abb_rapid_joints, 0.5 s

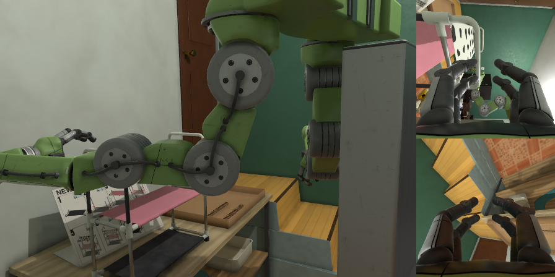R joints 62 -27 70 64 153 92 18, 315 -630 992, 23 -44 -87, 34 87 -35, 24, tips 19 -20 146, 18 20 147, -18 20 147, -18 -20 146. L joints 35 19 62 13 155 -151 158, 566 261 1242, 20 -98 1, 1 1 100, 29, tips 19 23 146, 18 -22 146, -18 -22 147, -18 22 146. Torso joints 820. Base. Camera -252 655 1373, 67 -73 -14, -74 -67 -3
T_ROB_R: MoveAbsJ [61.7,-26.7,69.6,63.8,152.6,91.9,18.0], vmax, fine, tool0;
T_ROB_R: g_MoveTo 24.3;
T_ROB_R: Set_thumb [18.6,-20.0,146.4];
T_ROB_R: Set_index [18.4,20.3,146.7];
T_ROB_R: Set_middle [-18.4,19.9,146.6];
T_ROB_R: Set_ring [-18.4,-19.6,146.2];
T_ROB_L: MoveAbsJ [35.4,18.9,62.3,12.9,154.7,-150.9,157.8], vmax, fine, tool0;
T_ROB_L: g_MoveTo 28.7;
T_ROB_L: Set_thumb [18.5,22.5,146.3];
T_ROB_L: Set_index [18.4,-22.2,146.3];
T_ROB_L: Set_middle [-18.4,-22.0,146.6];
T_ROB_L: Set_ring [-18.4,22.4,146.3];
Set_torso [820.2];
Set_base [0.0,0.0,0.0];

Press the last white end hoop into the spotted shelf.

T_ROB_R: MoveAbsJ [61.7,-26.7,69.6,63.8,152.6,91.9,18.1], vmax, fine, tool0;
T_ROB_R: g_MoveTo 24.6;
T_ROB_R: Set_thumb [18.6,-20.1,146.4];
T_ROB_R: Set_index [18.4,20.5,146.7];
T_ROB_R: Set_middle [-18.4,20.2,146.2];
T_ROB_R: Set_ring [-18.4,-20.0,145.8];
T_ROB_L: MoveAbsJ [36.2,22.2,67.6,12.3,159.3,-151.9,167.5], vmax, fine, tool0;
T_ROB_L: g_MoveTo 39.8;
T_ROB_L: Set_thumb [18.5,28.2,146.3];
T_ROB_L: Set_index [18.4,-27.7,146.3];
T_ROB_L: Set_middle [-18.4,-28.1,146.6];
T_ROB_L: Set_ring [-18.4,28.3,146.2];
Set_base [0.1,0.0,0.0];
